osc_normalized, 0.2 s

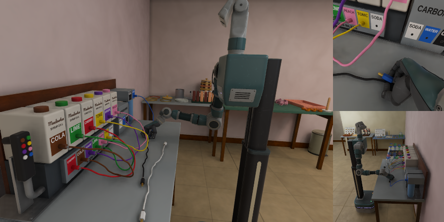R 502 -219 817, 3 46 -89, 100 -6 0, 8, tips 18 31 107, 18 64 108, 6 44 74, -10 41 66, -21 39 59. Base. Camera 266 897 1290, 10 -97 -23, -99 -11 3

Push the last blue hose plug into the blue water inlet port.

[0.000, 0.000, 0.000, 0.000, 0.000, 0.000, 1.00, -0.001, 0.006, -0.001, 0.000, 0.000, 0.000, 0.000, 0.000, 0.000, 0.000, 0.000, 0.000, 0.000, 0.000, 0.000, 0.000, 0.000, 0.000]
